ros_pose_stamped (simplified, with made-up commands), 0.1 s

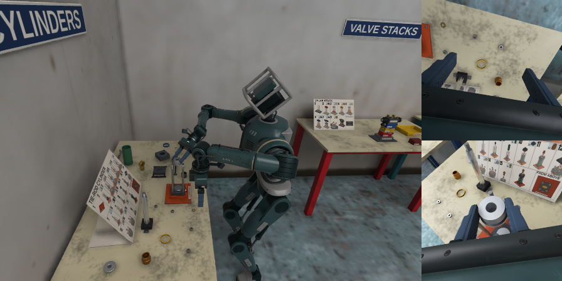R 513 42 245, 60 61 -52, 71 -71 -1, 42. L 414 380 294, 0 0 -100, 0 100 0, 110. Base. Camera 474 1135 967, -11 -87 -48, -99 9 5
right_pose: {position: {x: 0.5127, y: 0.0417, z: 0.2452}, orientation: {x: -0.806, y: -0.332, z: -0.450, w: 0.192}}
right_gripper: {position: 0.0423}
left_pose: {position: {x: 0.4137, y: 0.3802, z: 0.2942}, orientation: {x: -0.001, y: 1.000, z: 0.000, w: 0.000}}
left_gripper: {position: 0.1100}
base: {forward: 0.0000, left: 0.0000, turn_left: 0.000}

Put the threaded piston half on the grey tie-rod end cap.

right_pose: {position: {x: 0.5128, y: 0.0415, z: 0.2336}, orientation: {x: -0.806, y: -0.332, z: -0.450, w: 0.192}}
right_gripper: {position: 0.0386}
left_pose: {position: {x: 0.4135, y: 0.3803, z: 0.2939}, orientation: {x: -0.001, y: 1.000, z: 0.000, w: 0.000}}
base: {forward: -0.0001, left: 0.0000, turn_left: 0.000}
